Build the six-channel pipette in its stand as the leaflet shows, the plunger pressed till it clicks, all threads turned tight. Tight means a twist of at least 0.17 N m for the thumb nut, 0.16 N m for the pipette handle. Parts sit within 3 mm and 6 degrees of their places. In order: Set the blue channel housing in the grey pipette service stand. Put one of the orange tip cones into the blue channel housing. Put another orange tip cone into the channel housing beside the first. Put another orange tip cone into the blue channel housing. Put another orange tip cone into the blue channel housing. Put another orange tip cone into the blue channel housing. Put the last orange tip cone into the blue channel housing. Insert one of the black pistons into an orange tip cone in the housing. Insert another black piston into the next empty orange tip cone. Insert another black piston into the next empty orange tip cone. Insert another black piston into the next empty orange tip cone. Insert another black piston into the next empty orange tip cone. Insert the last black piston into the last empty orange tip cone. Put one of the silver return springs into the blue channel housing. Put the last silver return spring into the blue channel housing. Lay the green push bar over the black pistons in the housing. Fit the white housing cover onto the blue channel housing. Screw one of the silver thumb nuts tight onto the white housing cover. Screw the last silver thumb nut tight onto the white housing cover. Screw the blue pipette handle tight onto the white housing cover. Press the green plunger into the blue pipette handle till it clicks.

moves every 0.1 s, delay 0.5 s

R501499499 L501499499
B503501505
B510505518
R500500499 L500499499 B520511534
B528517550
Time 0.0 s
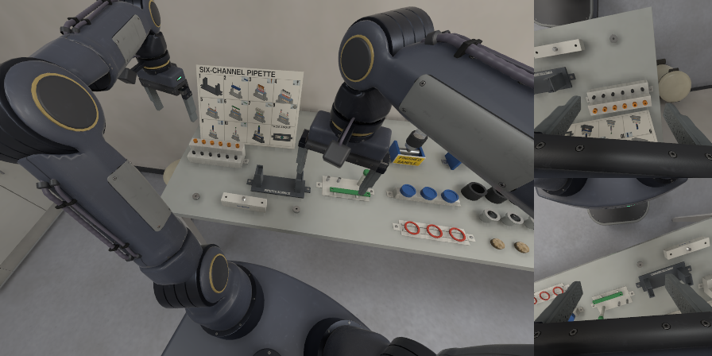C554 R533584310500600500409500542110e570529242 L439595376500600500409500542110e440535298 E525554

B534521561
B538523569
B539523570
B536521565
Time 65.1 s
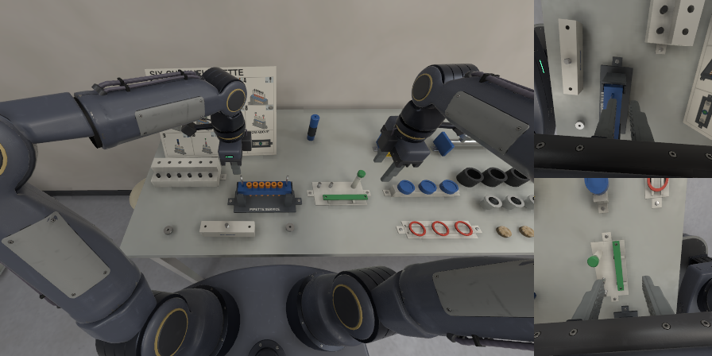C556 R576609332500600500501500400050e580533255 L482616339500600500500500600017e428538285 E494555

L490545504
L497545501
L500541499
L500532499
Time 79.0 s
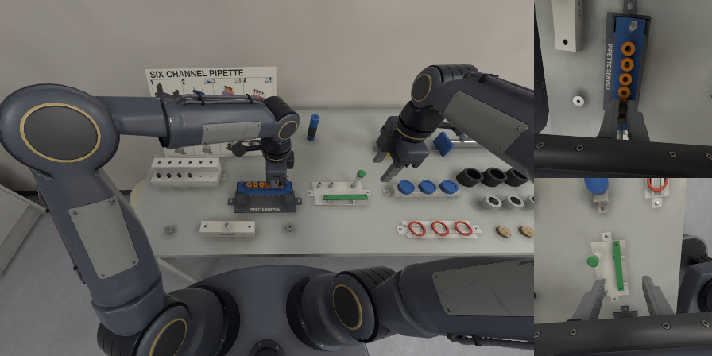C556 R576610332500600500501500400050e580533256 L508628334500600500500500600010e444542297 E494555

L496475500
L481471504
L463474509
L450483513
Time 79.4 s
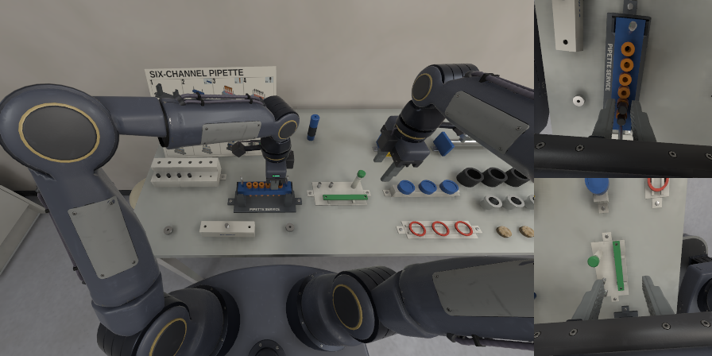C556 R576609332500600500501500400050e580533255 L507628334500600500499500600020e444542297 E494555

L445493515
L443499515
L443500515
L443499515
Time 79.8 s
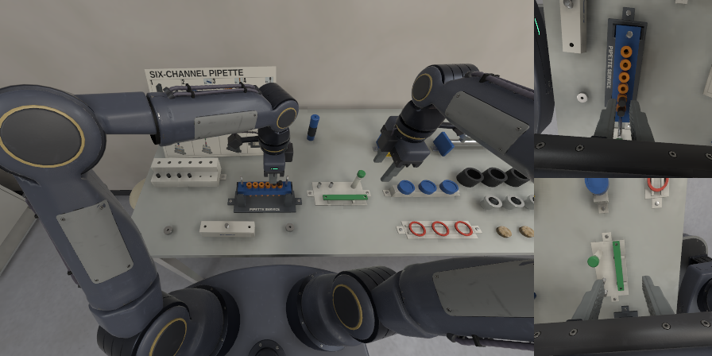C556 R576609332500600500501500400050e580533255 L506621334500600500500500600017e441540293 E494555

L443499515
L444499514
L445501514
L445507514
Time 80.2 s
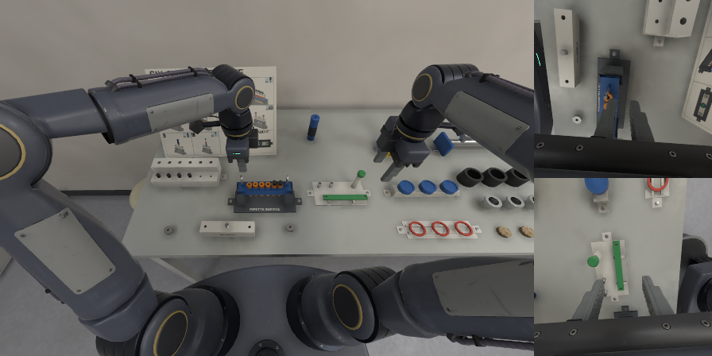C556 R576609332500600500501500400050e580533255 L483615341500600500500500600017e430538286 E494555

L450515513
L464530509e486510509
L479541505
L491549502
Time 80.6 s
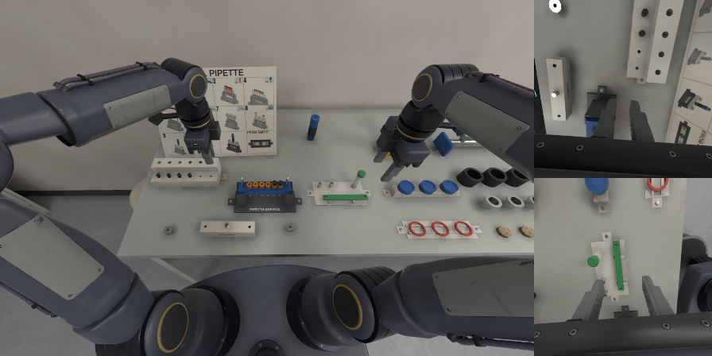C556 R576609332500600500501500400050e580533255 L463615347501600500500500600017e422539281 E494555

L498547500
L500540499
L500528499
L500516499
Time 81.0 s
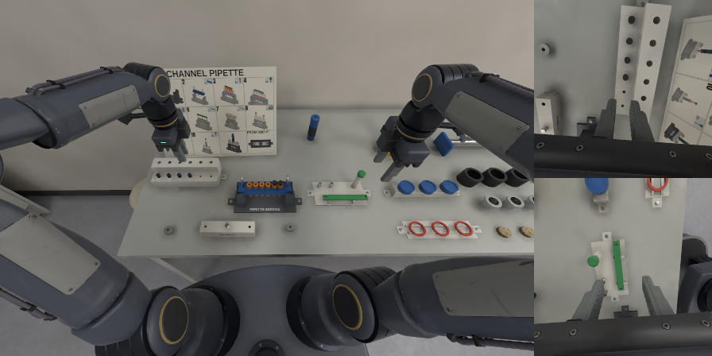C556 R576609332500600500501500400050e580533255 L441620353500600500499500600017e416541282 E494555

L500507499
L500502499
hold
hold
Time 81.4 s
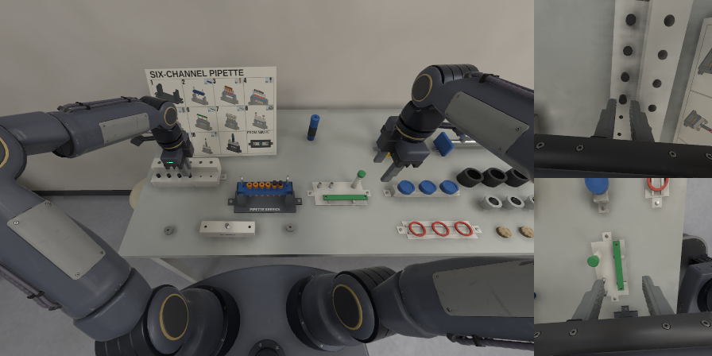C556 R576609332500600500501500400050e580533255 L438641354500600500500500600017e414546289 E494555

L500499499500500500483
hold
hold
hold
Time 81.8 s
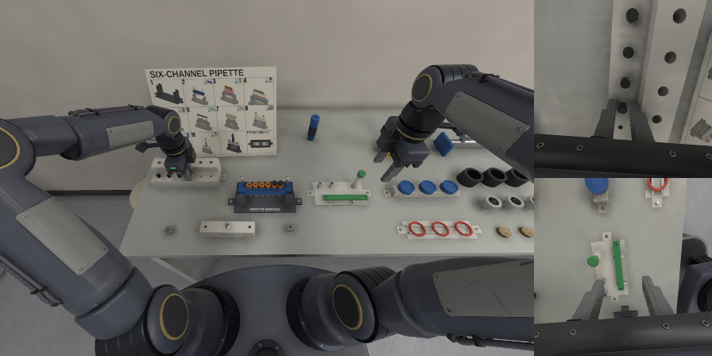C556 R576609332500600500501500400050e580533255 L437646354500600500500500600017e414548291 E494555

hold
hold
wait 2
L500486499
L501473499
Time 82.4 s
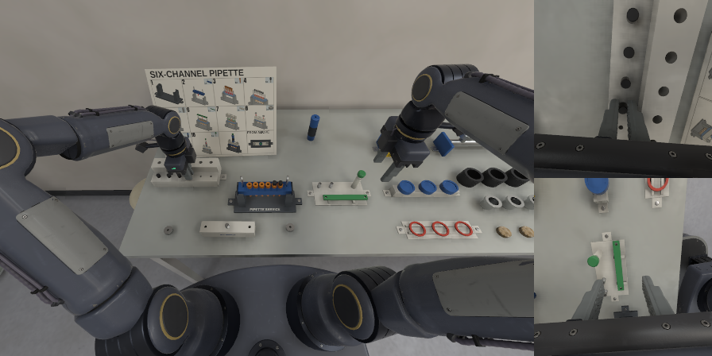C556 R576609332500600500501500400050e580533255 L437646354500600500500500600011e414548291 E494555

L508460498
L517456495
L531462490
L543471486
L550479484
L552482484
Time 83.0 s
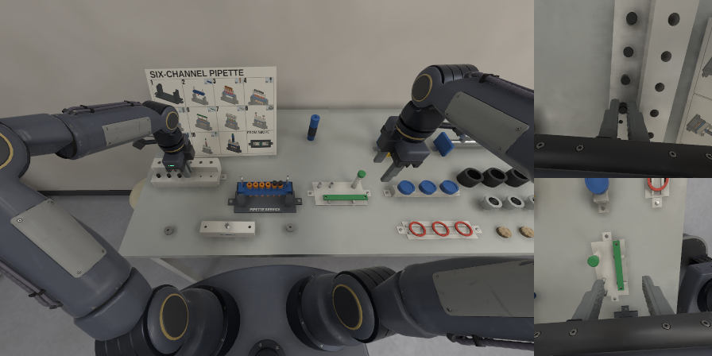C556 R576609332500600500501500400050e580533255 L437643354500600500499500600010e414546288 E494555

L552484484
L552484483
L551483483
L552483484
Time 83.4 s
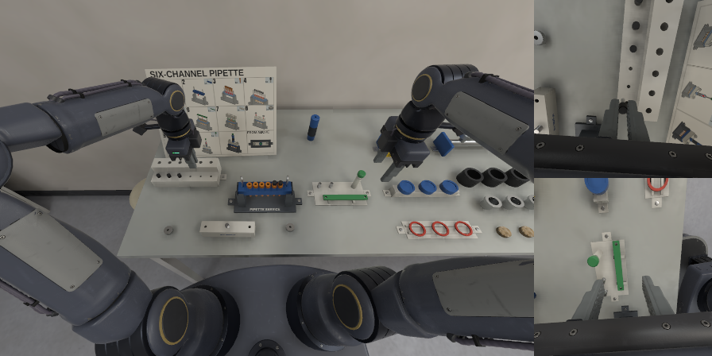C556 R576609332500600500501500400050e580533255 L449626350500600500500500600010e418541283 E494555

L552484484
L549486484
L540493487
L532501490
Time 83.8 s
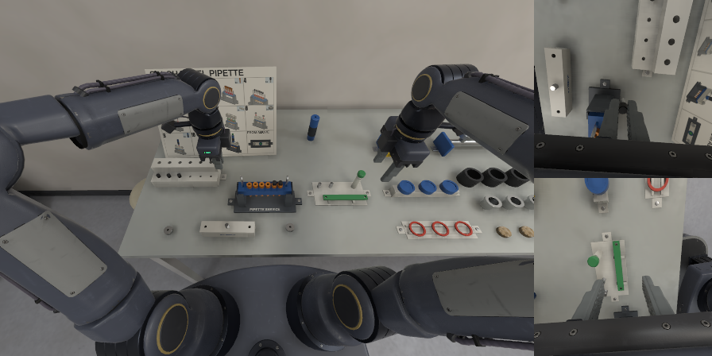C556 R576609332500600500501500400050e580533255 L471618344500600500500500600010e425539284 E494555

L520511493
L512518495
L504521497
L501520498
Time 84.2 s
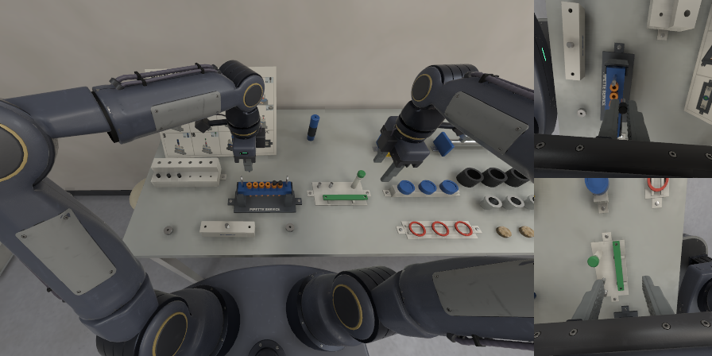C556 R576609332500600500501500400050e580533255 L492612337500600500500500600010e434538288 E494555

L499512499
hold
hold
hold
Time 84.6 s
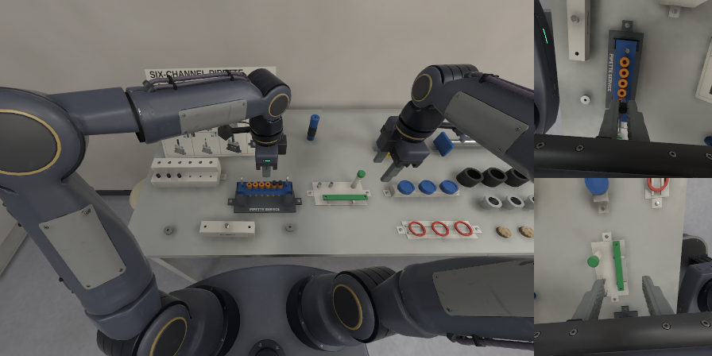C556 R576609332500600500501500400050e580533255 L502616334500600500499500600010e439539291 E494555

L499500499
hold
L499501499
L500502499
